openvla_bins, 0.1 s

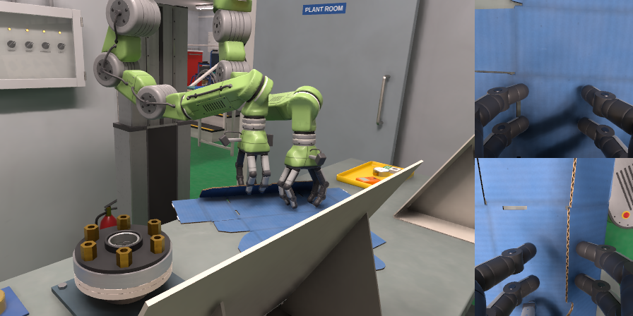R 38 71 988, -2 98 21, -33 -21 92, 38, tips 18 -24 147, 18 30 148, -18 29 148, -18 -23 146. L 172 113 987, 0 99 15, -94 5 -33, 50, tips 18 33 147, 18 -32 146, -18 -33 147, -18 33 147. Base. Camera 1269, 5 -96 -27

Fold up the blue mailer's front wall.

128 128 128 128 128 128 66 128 128 128 128 127 128 128 128 128 128 128 128 128 128 128 128 128 128 101 128 128 128 128 128 128 128 128 128 128 128 128 128 128 128
